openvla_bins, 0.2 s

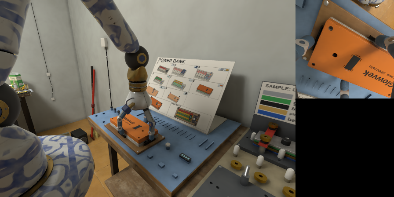R -30 111 525, 2 94 34, -66 -24 72, 111, tips 0 -63 147, 55 31 147, -55 31 147. Base. Camera 1184, -1 -94 -33

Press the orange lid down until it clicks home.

128 126 127 128 128 128 200 128 128 128 128 128 128 128 128 128 128 128 128
